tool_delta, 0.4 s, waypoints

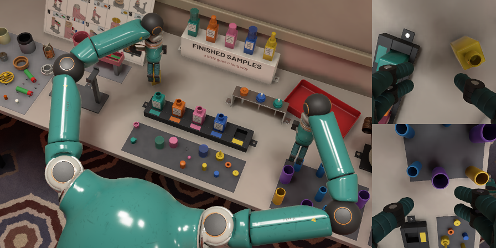R 374 1341 787, -1 100 -1, -40 -1 -92, 47, tips 0 -33 145, 12 31 147, -12 31 147. L -85 1391 1137, 1 100 0, 7 0 100, 47, tips 0 32 145, 12 -31 147, -12 -32 147. Base. Camera 1520, 1 84 55, 100 -2 0

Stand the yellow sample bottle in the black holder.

R500500500500500500501t500500500i500501500m500501500 L511548503500501593501t500500500i500500500m500500500 B500500500
